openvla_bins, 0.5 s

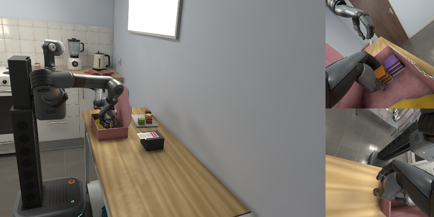R -298 93 1313, 29 88 37, -96 24 17, 26, tips 17 25 123, 25 68 124, 6 68 124, -15 69 121. L -342 144 1497, 4 100 5, -40 -3 92, 38, tips 16 -18 124, 26 -73 125, 6 -72 125, -13 -41 61. Base. Camera 1478, 9 -94 -32

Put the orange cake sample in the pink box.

128 128 128 128 128 128 69 128 128 128 128 128 128 128 128 128 128 128 128 128 130 129 128 128 128 63 128 129 128 128 128 128 128 127 128 128 128 128 128 128 128
